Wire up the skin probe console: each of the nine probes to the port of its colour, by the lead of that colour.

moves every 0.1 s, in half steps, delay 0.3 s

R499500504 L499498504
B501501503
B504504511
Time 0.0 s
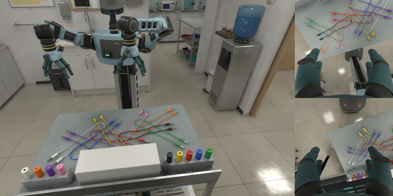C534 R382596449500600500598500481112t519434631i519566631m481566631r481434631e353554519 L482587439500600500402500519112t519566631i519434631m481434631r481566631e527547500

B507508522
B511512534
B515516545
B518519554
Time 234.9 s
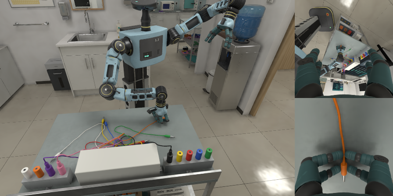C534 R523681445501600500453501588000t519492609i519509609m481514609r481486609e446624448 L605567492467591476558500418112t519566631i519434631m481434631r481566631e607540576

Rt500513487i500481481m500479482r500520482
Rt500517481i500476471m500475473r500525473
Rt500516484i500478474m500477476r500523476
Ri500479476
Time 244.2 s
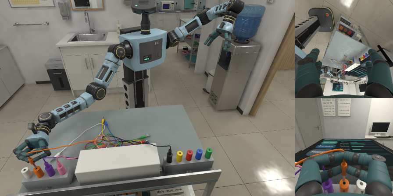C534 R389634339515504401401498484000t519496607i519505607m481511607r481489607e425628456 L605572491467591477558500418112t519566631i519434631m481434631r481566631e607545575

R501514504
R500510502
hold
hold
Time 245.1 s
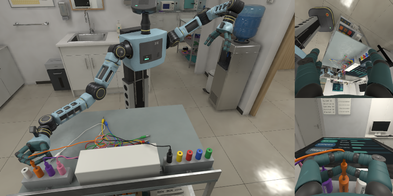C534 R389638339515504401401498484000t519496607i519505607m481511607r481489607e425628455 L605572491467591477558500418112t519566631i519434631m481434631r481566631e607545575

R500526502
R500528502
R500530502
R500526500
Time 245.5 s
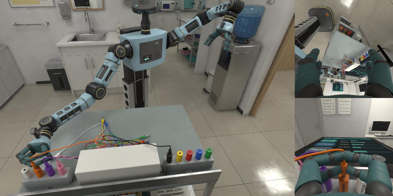C534 R389641339515504401401497484000t519496607i519505607m481511607r481489607e425626454 L605572492467591476558500418112t519566631i519434631m481434631r481566631e607545575

R500520500r500522477
hold
hold
hold
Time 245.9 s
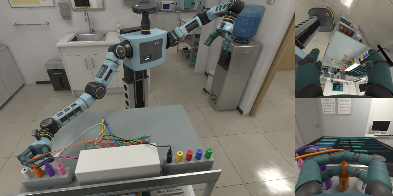C534 R389643339515504401401497485000t519496607i519505607m481511607r481489607e425626453 L605572492467591476558500418112t519566631i519434631m481434631r481566631e607545575

R500508500i500480478m500478478r500522478
R500502500t500509491i500485485m500483485r500517485
Rt500497499i500500497m500495496r500505496
Rt500488502i500512502m500506502r500494502
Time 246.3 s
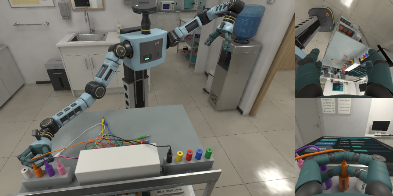C534 R389643339515504401401497485000t519496607i519505607m481511607r481489607e425625453 L606572492467591476558500418112t519566631i519434631m481434631r481566631e607545575

R500502502t500486502i500514502m500507502r500493502
R501500506t500487503i500515503m500507502r500493502
R498496518t500495502i500513503m500505502
R495490535498500502500t500499501i500504502m500502501r500498501
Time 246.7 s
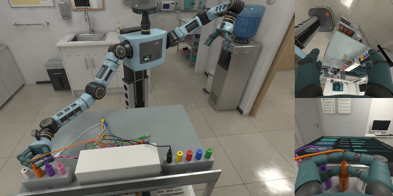C534 R389643339515505401401498484003t519489607i519509607m481514608r481487607e425626454 L605572491467591477558500418112t519566631i519434631m481434631r481566631e607545575

R492482556495500511500t500501500i500499500m500499500
R491476568489500526500m500499500r500501500
R495474563480502545500
R501476550470504561500
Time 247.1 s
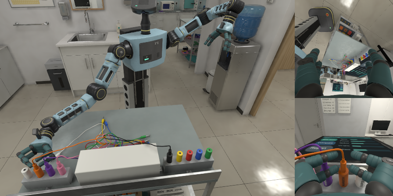C534 R388643342515505401401497485024t519481610i519521610m481519610r481481609e426629456 L605572491467591477558500418112t519566631i519434631m481434631r481566631e607545575

R505478534463508570500i500499500
R509478523460510574500
R511480519462514578500
R511482519467520581500
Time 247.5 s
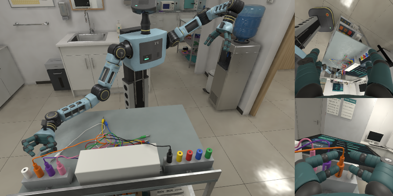C534 R388639352514497401406469488021t519481609i519519609m481518609r481482609e428637465 L605572492467591477558500418112t519566631i519434631m481434631r481566631e607545575

R509484519473524584500
R509486519482526587500
R509492519492526590500
R507496521502526589500
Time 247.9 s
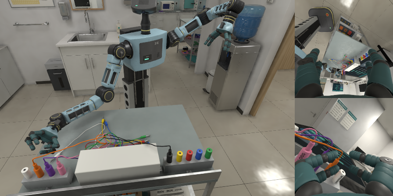C534 R389635355509481402434426509020t519481609i519518609m481518609r481482609e436640465 L605572491467591477558500418112t519566631i519434631m481434631r481566631e607545575

R505500524512524589500
R504504528522520588500
R502508530534516584500
R500512530543510581500
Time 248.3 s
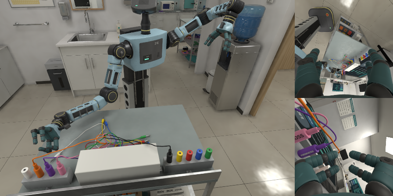C534 R390635358504483401482403516020t519481609i519518609m481518609r481482609e440643469 L605572491467591477558500418112t519566631i519434631m481434631r481566631e607545575

R500516530553504574500
R498518531560498568500e447494542
R494522533567492561500e441484524
R490526534572488557500e434474507
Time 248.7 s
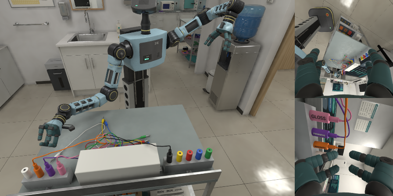C534 R391637362500504400525403496020t519481609i519518609m481518609r481482609e438646476 L605572491467591477558500418112t519566631i519434631m481434631r481566631e607545575

R489530534578482550500
R488532532580478541500
R488532532583474533500
R488534530586472526500
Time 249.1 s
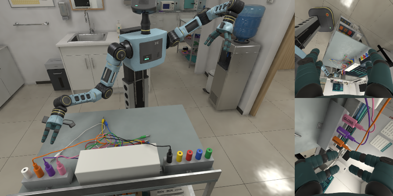C534 R390643368496546411561431461020t519481609i519518609m481518609r481482609e425642482 L605572491467591477558500418112t519566631i519434631m481434631r481566631e607545575

R490536528588468520500
R489538526589466514500
R491538523584466507500
R491534521579470503500
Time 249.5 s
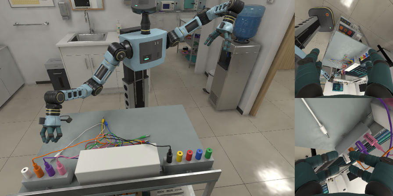C534 R389649373496578438576462448020t519481609i519518609m481518609r481482609e414634477 L605572491467591476558500418112t519566631i519434631m481434631r481566631e607545575

R492530517565474501500
R492524513549480501500
R493526511530488500500
R495530509
